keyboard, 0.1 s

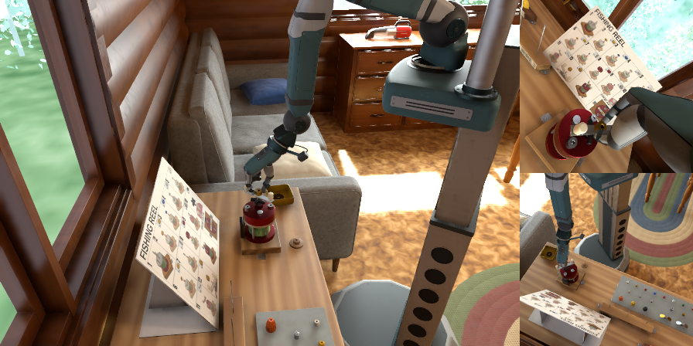R -14 657 930, -2 100 5, -97 0 -25, 6, tips 15 32 124, 16 61 125, 7 45 63. Base. Camera 839, -1 54 84, 100 1 0

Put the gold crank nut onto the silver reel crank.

> f1 x6
